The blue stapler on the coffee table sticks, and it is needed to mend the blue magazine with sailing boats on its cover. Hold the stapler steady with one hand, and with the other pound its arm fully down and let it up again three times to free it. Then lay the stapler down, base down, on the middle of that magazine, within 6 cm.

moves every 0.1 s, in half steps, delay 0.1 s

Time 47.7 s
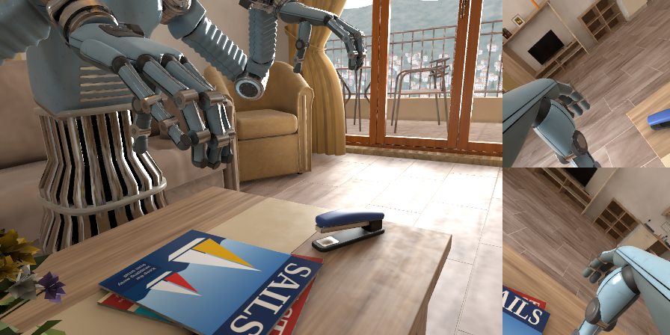C516 R480518346500600500579500439108t516523626i525655627m507655627r489656622l472656603e380500358 L543498445500600500421500561108t516477626i525345627m506345627r489344622l472344603e503505521

hold
Rt507504501i500504499m500501500
Rt536527500i501518492m500513499r500505499
Rt559558483i502532480m499537490r498520493l496505495
Rt552582457i503538469m498544482r495533484l491510489
Rt512585439i503529470m498543468r493536476l486517478
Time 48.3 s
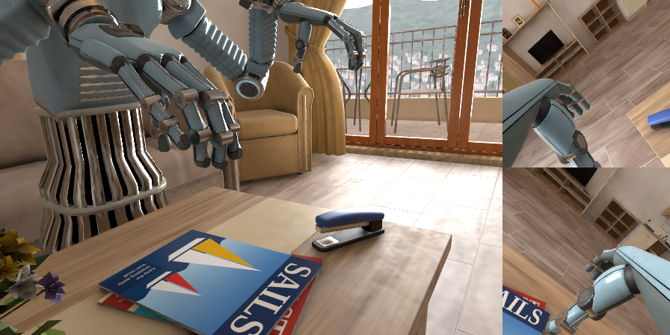C516 R480518346500600500579500439108t555550626i526675618m506673625r488664621l471657602e380500358 L543498445500600500421500561108t516477626i525345627m506345627r489344622l472344603e503505521

Rt485559452i502515481m499525476r494527475l487516477
Rt477530476i501505492m500509489r497511487l493508489
Rt486510495i500494508m500498502r499504494l497503496
Rt497497508i497439541m500463533r501488514l499499500
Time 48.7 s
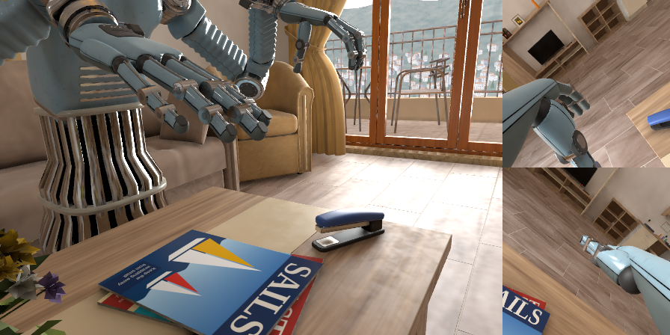C516 R480518346500600500579500439058t566636563i529704589m505715595r481703593l457672584e380500358 L543498445500600500421500561108t516477626i525345627m506345627r489344622l472344603e503505521

Rt495487519i493381523m500392536r504435540l504469525
Rt486478526i493380469m501360483r508374515l515414523
Rt477477523i496429443m501397438r508378457l521393480
Rt482483515m501461441r504430432l514426449
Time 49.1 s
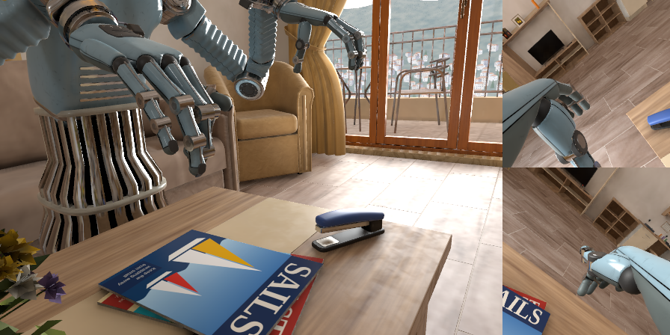C516 R480518346500600500579500439000t557626581i522584612m505601629r486628632l465631613e380500358 L543498445500600500421500561108t516477626i525345627m506345627r489344622l472344603e503505521

Rt489492505l508476452
Rt497497499i500500496m500499493l502498480
Rt498498500r500500497l500502494 Lt500499500i500501500m500501500r500501500l500501501
R505502511501498498500t497498500i500501497r500500498l500500497 L502512487498504499500t500492502i500512500m500512500r500512500l500507503
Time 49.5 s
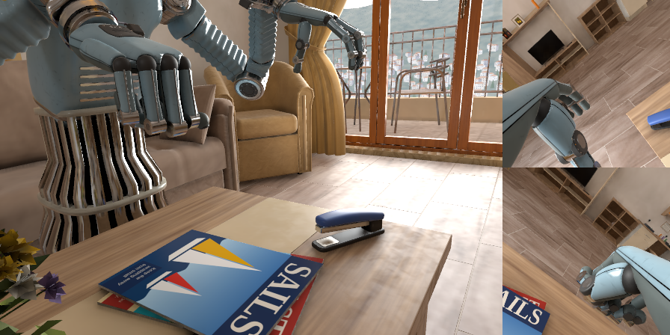C516 R480518346500600500579500439000t540610593i520563576m506562570r490558564l478557559e380500358 L543498445500600500421500561108t516477626i525345627m506345627r489344622l472344603e503505521

R513508528504492498500t498498500l501500498 L505530467497508498500t500490502i500512500l500509503
R520514545506488499500t499498499i500501498 L510550449493514496500t500490500i500512500m500512500r500512500l500512501
R527518557507486497500t499498499 L513564437492518494500t500488500i500512500m500512500r500512500l500511499
R530520563508484496500i500502499 L513574434493518493500t500490500i500512500m500512500r500512500l500511499
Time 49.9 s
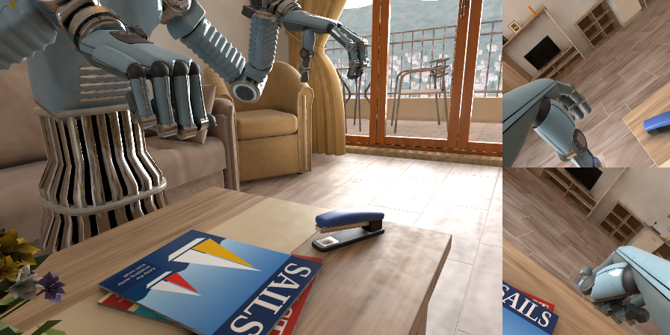C516 R483520351501600503582501443000t540608592i520563575m506562569r490558562l478558557e381501359 L544504438501600498425503566093t516467628i525358627m506357627r489357622l472355607e500508520

R528522562509484494500t499499498 L512578436491520492500i500512500m500512500r500512500l500511499
R529524561509484494500 L512580438488520492500t500494499i500505500m500505500r500505500l500505500
R529528561508482496500t499499499 L512582443490520493500t500495499i500505500m500505500r500505500l500505500
R529530561508482496500t499499500i500502498 L511586445490520493500t500490500i500504500m500504500r500504500
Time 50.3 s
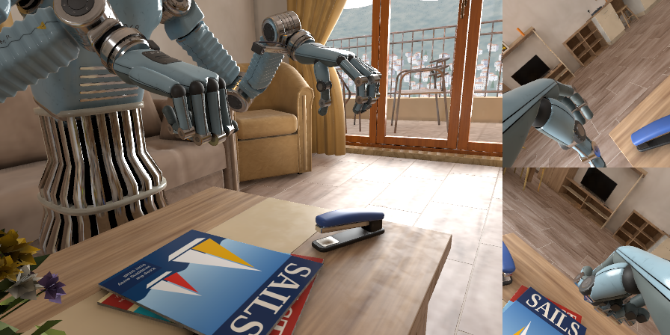C516 R490526367504599509589501455000t541607590i519563575m506562569r490558562l478558557e386508364 L548524422506599491437511577068t516457628i525372627m506372627r489371622l472369606e493515517

R528530559508484496500t499499501i499502498 L510588446490518493500t500499500i500501500m500501500
R528532559508484496500i499502498 L509588451490518493500t500496501i500505500m500503500
R526534558509484494500t500499501i499502498 L508590452490520493500t500495500i500501500m500501500
R523532549508486496500t500499501i499502497 L508580460490518493500t500496500
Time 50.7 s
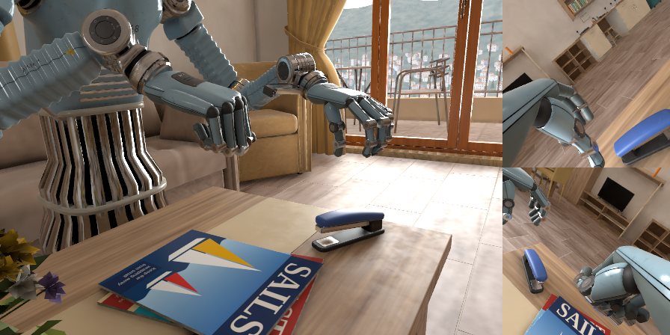C516 R496532379505599515594501465000t541607591i519563574m506562569r490558562l478558557e388511368 L550540412508598484448518584061t516452628i525375627m506374627r489375622l472372606e491517514

R518526538507488497500t500499502i499502497 L507564468492512494500t500497499
R510514524i499502496 L505538482495508497500t500498500i500502500m500502500
R504504508501498498500t500499502i499502496 L502516494t500493500i500506500m500503500
R500500500 Lt500499500i500499500m500499500
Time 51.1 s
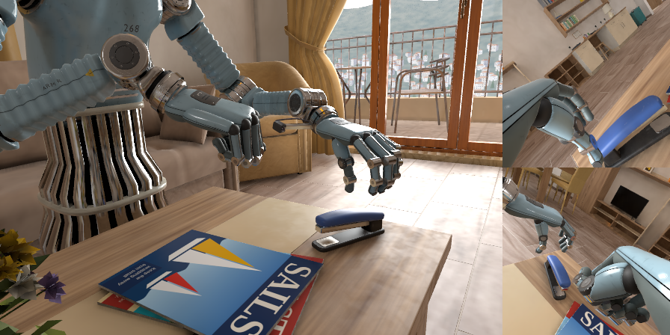C516 R500538388505598520596500473000t542606593i518565571m505563568r490558562l478558557e390514371 L552554404510597478458524588054t516447628i525377627m506376627r489375622l472372606e494516511

R498500499t500499502i499502497 Lm500498500
Rt500499503
Ri499502498 L505504489
Rt500499503i499501498 L512514472
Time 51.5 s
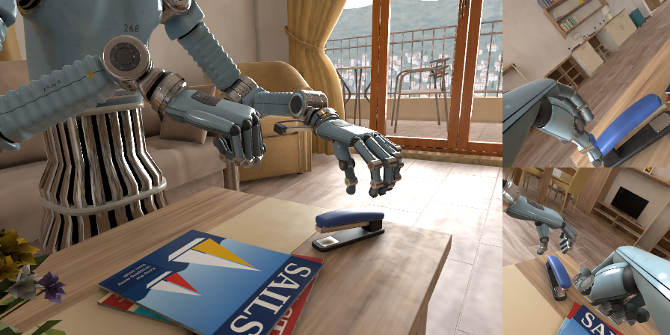C516 R500538388506598520596500474000t542605594i517567567m505563568r490558562l478558557e390514371 L552555404510597478458524588053t516446628i525376627m506375627r489375622l472372606e495516511

L512530472
Ri499501498 L504544486
L501546498
Rt500500501i499501498 L500538500
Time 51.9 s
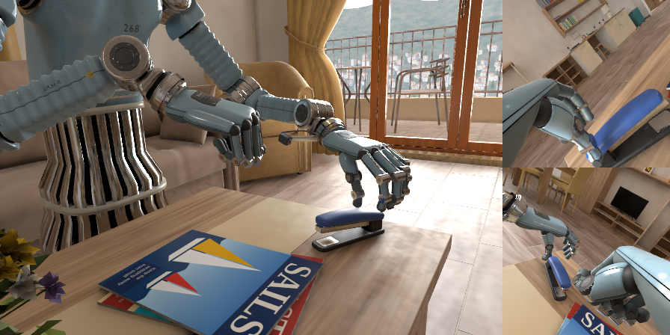C516 R500538388506598520596500473000t543605596i517568566m505562568r490558562l478558557e390514371 L554561400510597478459524588054t516446628i525376627m506375627r489375622l472372606e496516506

Rt500500502 L499530502
L499522502
Ri499501498 L502512501
Ri499500499
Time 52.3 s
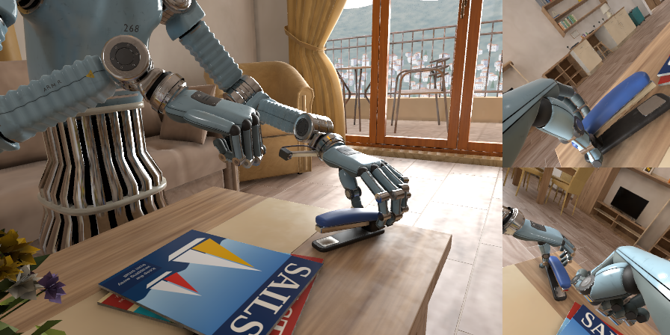C516 R500538388506598520596500474000t543605598i517569564m505562569r490558562l478558557e390514371 L554568400510597478458524588054t516446628i525376627m506375627r489375622l472372606e497516505

Rt499500501i500500499
hold
Ri500500499m500501500 Lt500499500i500501500m500501500r500501500l500501500
R517502504t500499501i499499500 Lt500488499i500512500m500512500r500512500l500512500
R545506508t500499500i499501499 Ll500512500
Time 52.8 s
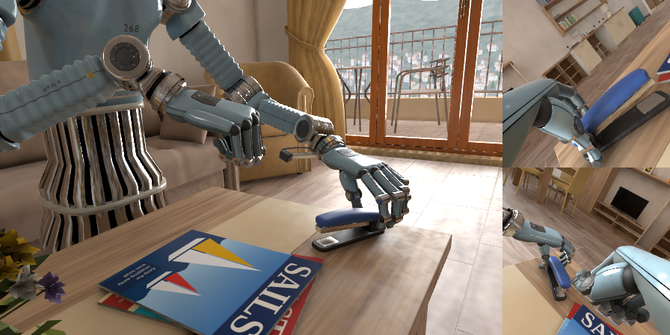C516 R500538388506598520596500474000t543604599i517570563m505562569r490558562l478558557e390514371 L554569400510597478458524588053t516446628i525376627m506375627r489375622l472372606e497515504

R567514511t500500501i499499500 Lt500493499i500512500m500512500r500512500l500512500
R579520515t500501500i500500499 Lt500501500i500502500m500502500r500505500l500505500
R584528515t500500501i499499500 Lt500495499i500502499
R582536514t500500499e570500521 Lt501487499i499505499m500501499
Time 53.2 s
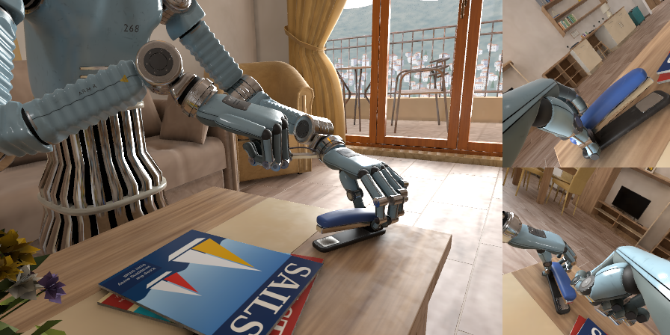C516 R513541391505598520596500474000t543604600i517570563m505563569r490558562l478558557e403516374 L554569400510597478458524588033t516437627i525388628m506388628r489389622l472387606e497515504

R569538512i500500499 Lt501482497i499509498m500504498
R552536508i500499501 Lt501486498i499510498m500505498
R532528507i499499500 Lt501484496i499515497m500511498r500506500l500505500
Ri499500499
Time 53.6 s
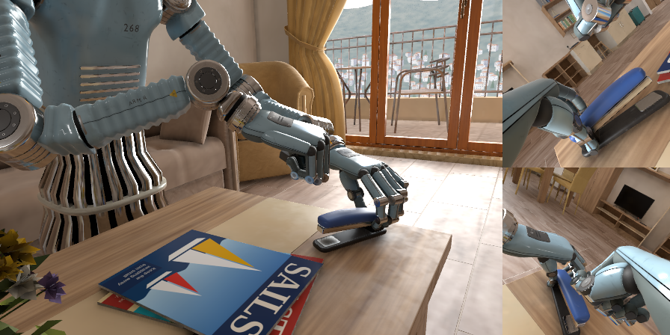C516 R528549393505598520596501474000t543604599i517570562m505563569r490558562l478558557e416516378 L554569400510597478458524588027t516430627i525388627m506386627r489389622l472387606e497515504

Ri499499500 Li499516497l500504500
L499498502r500501500
R500500500i500500499
Ri500499501
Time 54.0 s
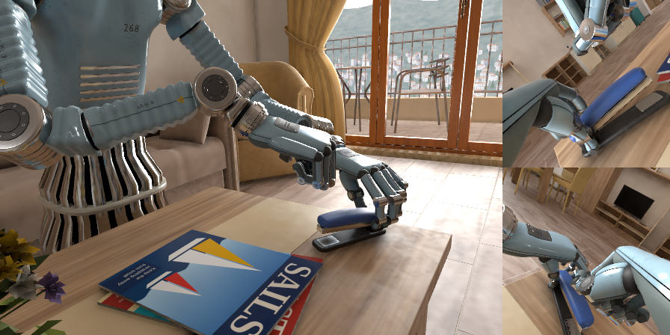C516 R530551394506598520596500474000t543603599i516570562m505562569r490558562l478558557e417516379 L554569400510597478458524588026t516430626i526388627m507387628r489394623l472392606e497515505

hold
Ri500501499
Ri499499500 L498498499
Rt499500499i499499500m501500500
Ri499499501
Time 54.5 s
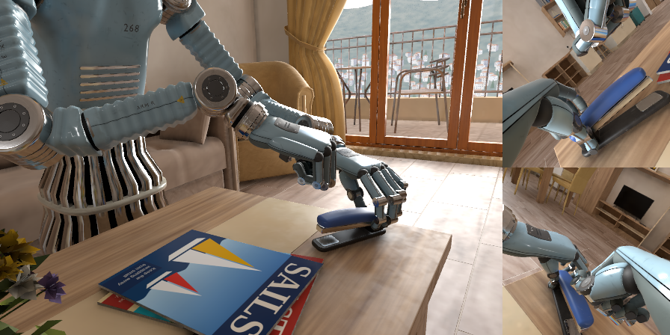C516 R530551394506598520596500474000t543603599i517570562m505563569r490558562l478558557e417516379 L554569400510597478459524588025t516430626i526388627m507387628r489394623l472392606e497515504

hold
Ri500501500
Ri499499501
Ri499499500
Ri500500499
Ri500499501
Ri499499501
R498514499i499499501
R500568500
R499614502i500501499
R494608501i499499500 L500498500
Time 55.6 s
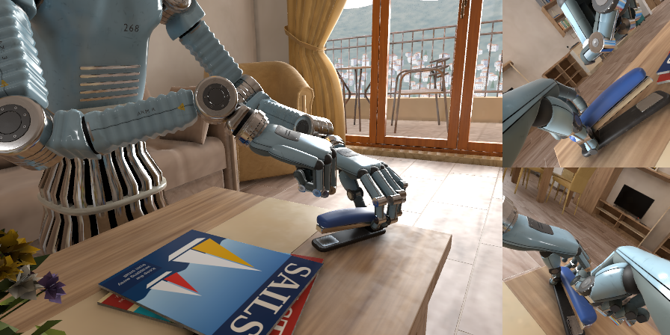C516 R530561394505598520596500474000t543603599i516570562m505562570r490558562l478558557e416518383 L554569400510597478458524588025t516430626i526388627m507387628r489394623l472392606e497515504

R490576501i499499500
R487556501i499499501 Lt502486497i498516497m499511497r500502500
R487536501t500501500
R493492500503502509500t500500501m501502500
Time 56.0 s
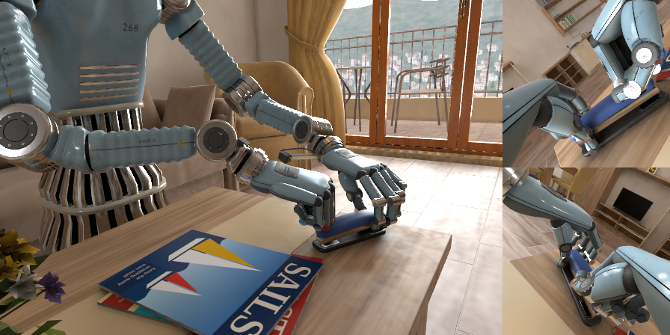C516 R530569394510598519596496474000t543603599i516570561m505561569r490558562l478558557e415520386 L554569400511597478458524588026t516430626i526388628m507387628r489394623l472392606e497515504

R499444497i500501499e509486472 L499492497
R501412498i500499500
R502422501i500499501m500501499
R500510500m499500499
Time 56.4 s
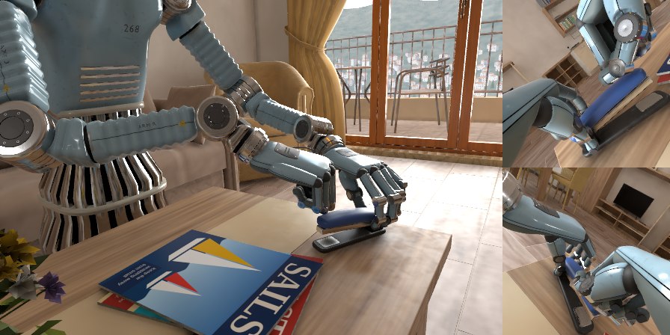C516 R530558394506598519596499473000t543603600i517571561m506563569r490558562l478558557e416518382 L554569400510597478458524588025t516429627i525388628m506387628r489396623l472392606e497516505

R500594500
R494606501
R491576503
R488556504
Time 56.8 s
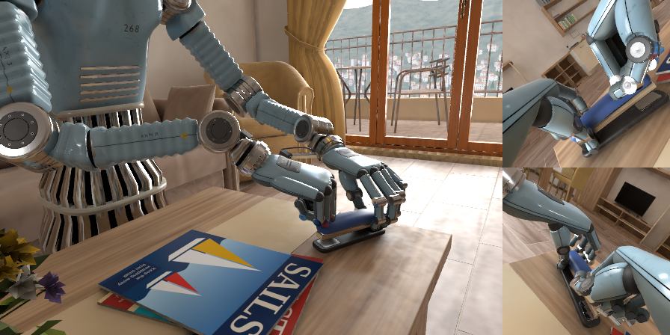C516 R530568393508598519596498473000t543603600i517570562m505562568r490558562l478558557e415520385 L554569400510597478458524588025t517430627i525388628m506388628r489396623l472392606e497516504

R489536502t500500499m501501501 L501494496500500500500
R494492498m501502501
R498444499m501502501
R501412498t499500499i500500499m501501500e511478466 L500496500
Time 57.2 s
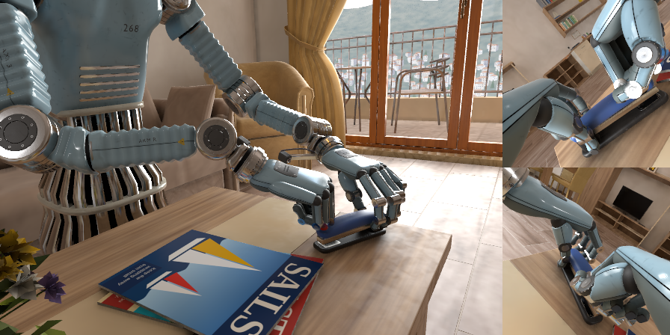C516 R530567394508598519596497473000t543603600i517570562m505562569r490558562l478558557e415520385 L554569400511597478458525587025t516430627i525388628m506388628r489396623l472392606e496516504

R503422499i500499500
R500510500
R499596502m500500499
R494608501
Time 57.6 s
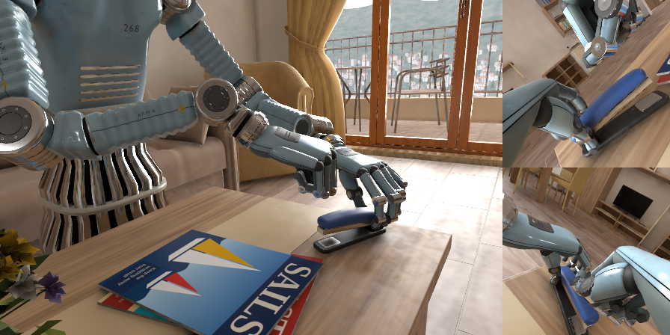C516 R530561394505598520596500473000t543602599i517570562m506563570r490558562l478558557e416518383 L554569400510597478459524588024t516429627i526388628m506387628r489396623l472392606e497516505

R492576502
R489552502
R489536502
R493494500t500501499m501502501 L501494496
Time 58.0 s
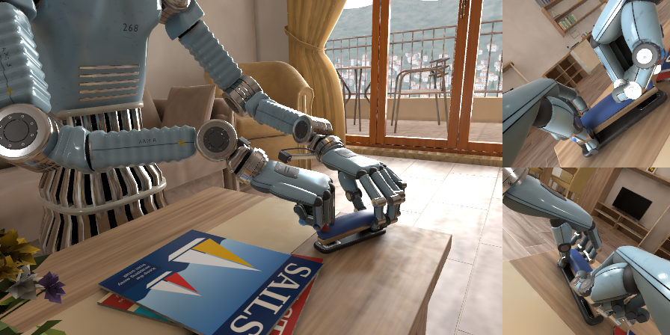C516 R530569394509598518596496473000t543602599i517570561m505561568r490558562l478558557e415520386 L554569400511597478458525588025t517429627i525388628m506388628r489396623l472392606e497516504

R498444499t500501500m501502501
R501412498e512478465
R501408498 L500500500
R500442500m500500499
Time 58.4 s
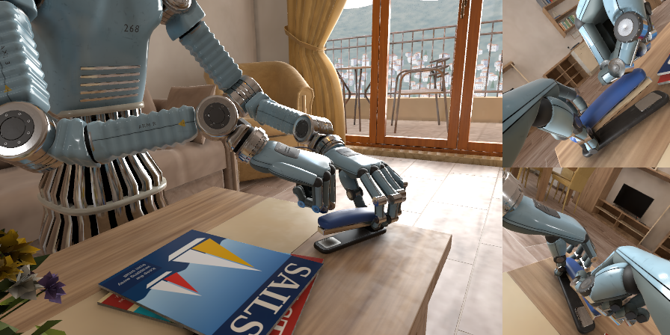C516 R530555394506598519596499473000t543603599i517570562m506563570r490558562l478558557e417517380 L554568400510597478458525588024t516429627i526388628m506387628r489396623l472392606e497516505

hold
R500496500
Li498517495m500511496
R493494496t500500499
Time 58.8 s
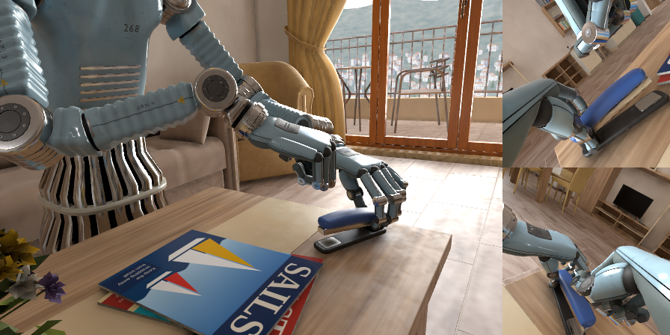C516 R530551394506598520596500473000t543603599i517570562m505562569r490558562l478558557e417516379 L554568400510597478459524588024t516429627i526388628m506387628r489396623l472392606e497515505

R473474479500506500500
R452452463499512502500 L499498502
R442442454499514502500 L497484501
R435444449499514502500 L492472497
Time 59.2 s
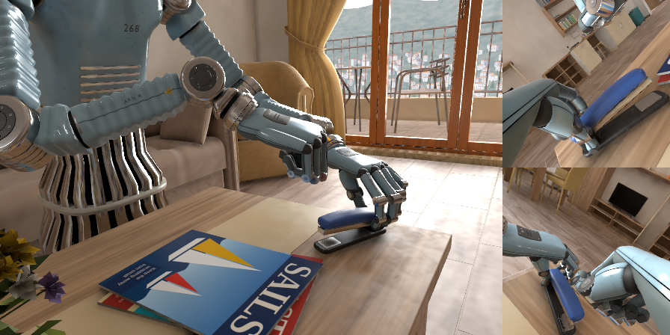C516 R525545389506598519595500469000t543603599i517570562m505562569r490558562l478558557e413516377 L554568400510597478459524588024t516429627i526388628m506387628r489396623l472392606e497516505

R432446447497514501500t499500499 L481458492
R430450446498514503500 L467450485
R430454446498514503500 L446448476
R429456445499514502500t500501499 L428454471
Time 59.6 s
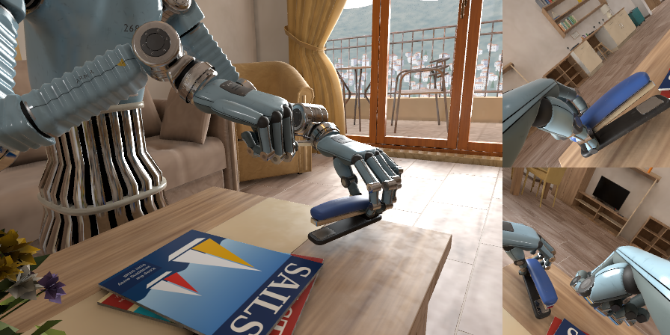C516 R510533377508598517591500458000t543602598i517570562m505562569r490558562l478558557e402514371 L550560398510597478459524588024t517429627i526388628m506388628r489396623l472392606e492518505

R428460442499516502500t500500501 L419464467
R426462441498516503500t500501500e441474473 L415474465
R425464443498514503500 L412484463
R424466442497514501500 L410490462
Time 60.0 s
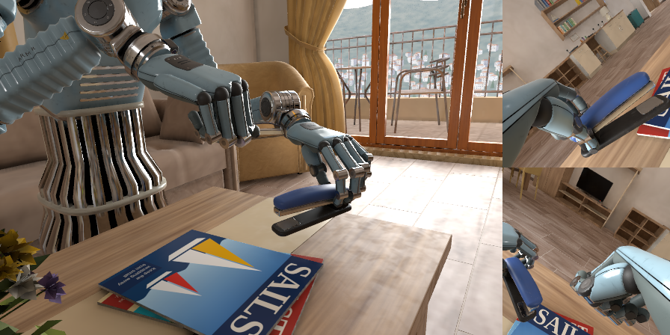C516 R495524365509598515586500448000t543602599i517570562m505562569r490558562l478558557e389510366 L533553391511597479458524588024t517429627i526388628m506388628r489396623l472392606e480525500

R425468440497516501500 L409498463e451514479
R425470440498516503500 L411502464e473506489
R425474440498514503500 L411508464e484504492
R425478443499514502500 L415512465e488502489
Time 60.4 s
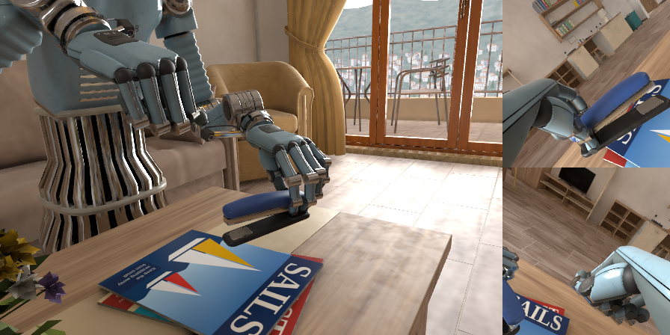C516 R476517350510599512578500438000t543603599i517570562m505562569r490558562l478558557e371502363 L511552381511597479458524588024t517429627i526388628m506388628r489396623l472392606e467529495

R437482453499512502500 L426516470e493502488
R456486466497510501500 L440520474499502502500e499500490
R478492483 L460524485e506500494
R493498496 L475522491e508498498
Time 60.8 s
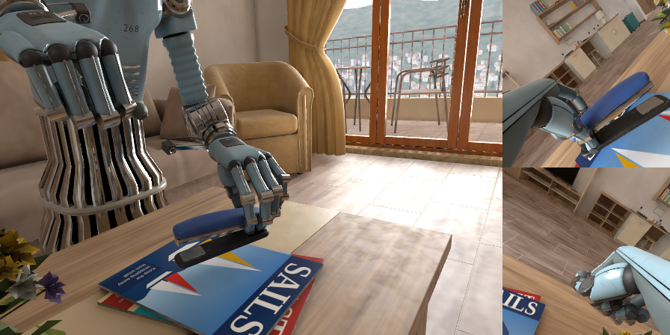C516 R465513341510599511573500432000t543603599i517570562m505562569r490558562l478558557e362498364 L497556375511597478458524588024t517429627i526388628m506388628r489396623l472392606e466529493

L489514498e507498500
Le504498501
hold
hold
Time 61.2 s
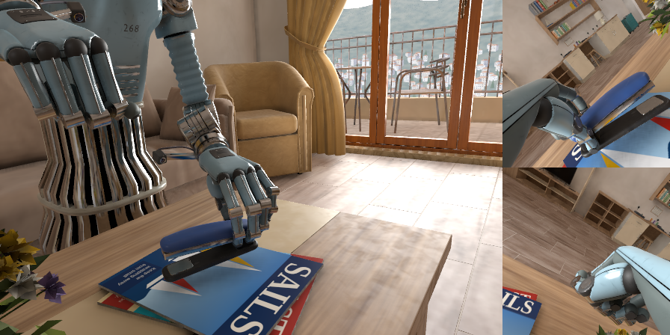C516 R464513340510599510573499432000t543603599i517570562m505562569r490558562l478558557e362498364 L493559374510597478459524588024t517429627i526388628m506388628r489396623l472392606e467529493

L500514500e511498502
R500498500 L500526500e518498502
L500526500e511498502
L502520501
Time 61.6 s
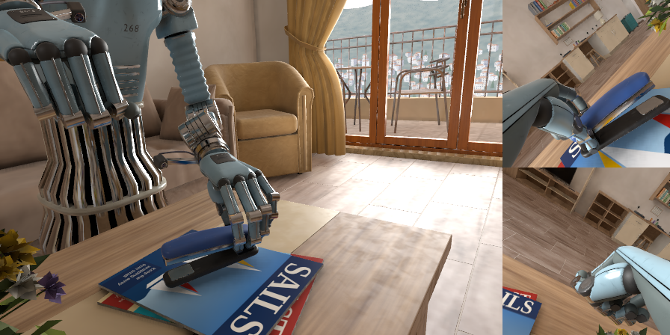C516 R464513340510599510573500432000t543603599i517570562m505562569r490558562l478558557e362498364 L494563374510597478459524588024t517429627i526388628m506388628r489396623l472392606e469528493

L499516502
L499512502
hold
hold
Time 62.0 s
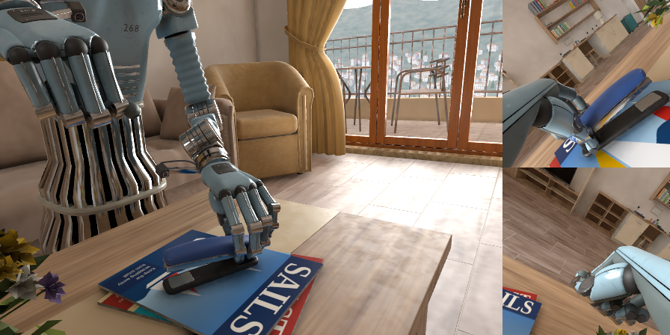C516 R464513340510599510573499432000t543603599i517570562m505562569r490558562l478558557e362498364 L494566374510597478459524588024t517429627i526388628m506388628r489396623l472392606e468528493

hold
L500502500501498498500t501494499i499509498m500506498
Lt499500500i500501500m500501500
Lt500502499i500498500m500498500r500498500l500498500
Lt500504500i500496500m500496500r500495500l500495500
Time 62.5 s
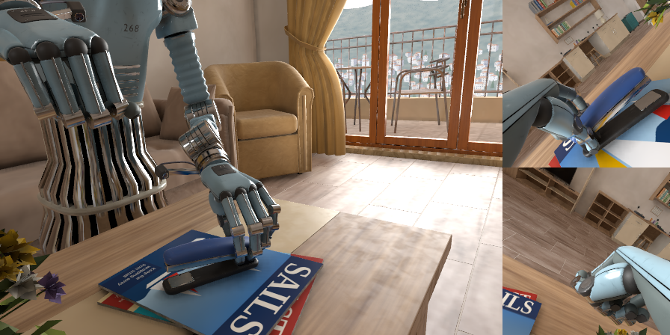C516 R464513340510599510573499432000t543603599i517570562m505562569r490558562l478558557e362498364 L494567374510597478458524587026t516430627i526387628m507387628r489396623l472392606e468528493

Lt501507500i500494499m500494499r500493501l500488500
Lt500508501i499495499m500495499r500485499l500489500
Li499499499r500486499
Lt500503500m500501500r500493499
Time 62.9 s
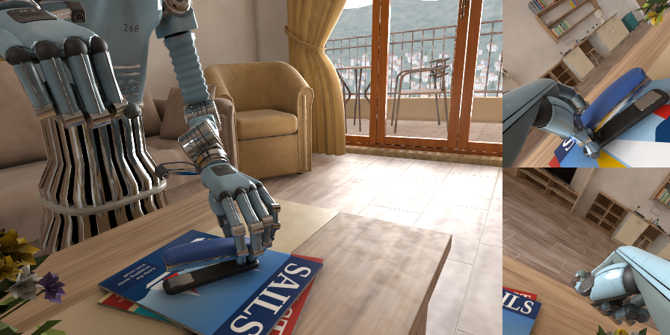C516 R464513340510599510573499432000t543603599i517570562m505562569r490558562l478558557e362498364 L494566374510597478458524588040t516437627i526381628m507381628r489386623l472381606e468528492

L500498500t500506500i500496500m500497500r500495500l500494500
L502496497
L502484497t500512501i500489500m500489500r500490500l500488500
L500468500t500511500i500490500m500490500r500491500l501493500
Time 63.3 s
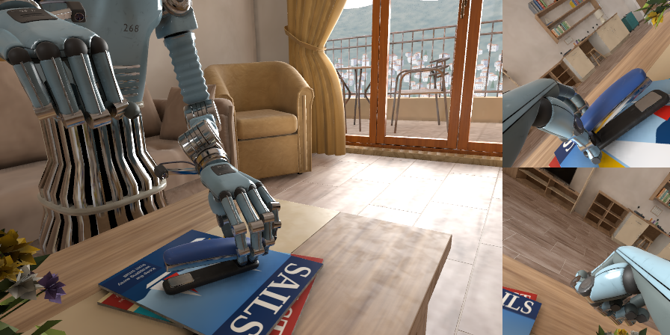C516 R464513340510599510573499432000t543603599i517570562m505562569r490558562l478558557e362498364 L494566373510597478458524588050t516444628i525377628m507377628r489376623l472374606e468528492

L499450504l501494500
L501434510l500497500e529494507
L501424517e531494511
L499424523
